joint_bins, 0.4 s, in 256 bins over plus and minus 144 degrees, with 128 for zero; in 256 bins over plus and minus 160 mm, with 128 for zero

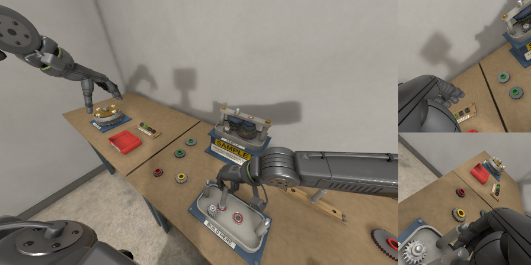R joints 107 29 -110 124 80 -38 26, 377 43 159, 0 0 -100, 25 97 0, 9, tips 12 27 104, 20 49 106, 5 48 105, -9 35 47, -18 35 43. L joints 41 124 -18 113 118 -67 10, 364 438 395, 0 0 -100, -100 0 0, 81, tips 13 10 103, 18 -89 104, 3 -90 105, -11 -90 102, -24 -88 86. Torso joints 769. Base. Camera 133 35 572, 73 30 -62, 39 -92 0

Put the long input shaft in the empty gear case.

127 128 127 128 126 128 129 0 128 128 128 128 128 128 128 128 128 128 128 128 128 128 128 128 128 128 128 128 128 128 255 128 128 128 128 128 128 128 128 128 128 128 128 128 128 128 128 128 128 128
